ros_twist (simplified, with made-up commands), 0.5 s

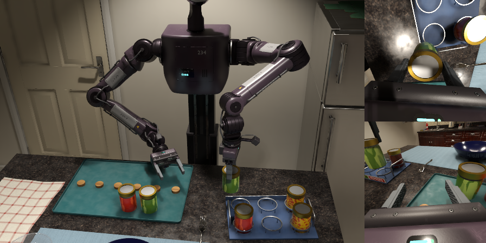R 419 -67 96, 84 50 -21, 51 -86 0, 84. L 471 179 169, 0 0 -100, 99 -14 0, 69. Base. Camera 1720 224 1101, -85 -16 -49, -16 99 -4

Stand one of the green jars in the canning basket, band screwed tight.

right_twist: {linear: {x: 0.068, y: -0.087, z: -0.014}, angular: {x: 0.00, y: 0.00, z: -0.62}}
right_gripper: {position: 0.074}
left_twist: {linear: {x: 0.134, y: 0.231, z: -0.006}, angular: {x: 0.00, y: 0.01, z: 0.34}}
left_gripper: {position: 0.056}
cmd_vel: {linear: {x: 0.000, y: 0.000}, angular: {z: 0.000}}
